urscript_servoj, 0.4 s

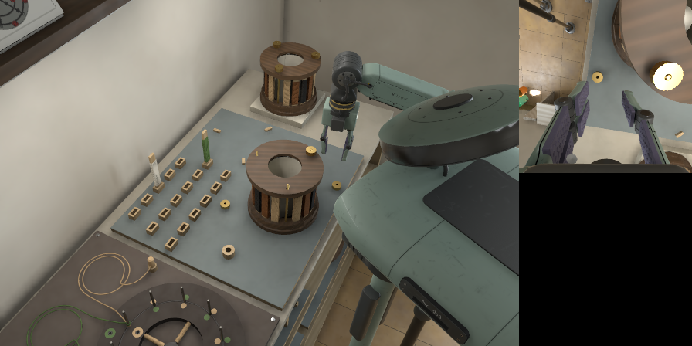R joints 95 109 -51 125 -50 107 97, 487 -120 1040, 0 1 -100, 80 60 0, 44. Torso joints 601. Base. Camera -141 603 1916, 56 -42 -72, -60 -80 0
servoj([1.6552, 1.8997, -0.8902, 2.1882, -0.8727, 1.8712, 1.6921])
rq_move(162)
set_torso([0.601])
set_base([0.000, 0.000, 0.0000])

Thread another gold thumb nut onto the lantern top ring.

servoj([1.7532, 1.8177, -1.0463, 2.3435, -1.0187, 1.7490, 0.9025])
set_base([0.000, 0.000, 0.0001])
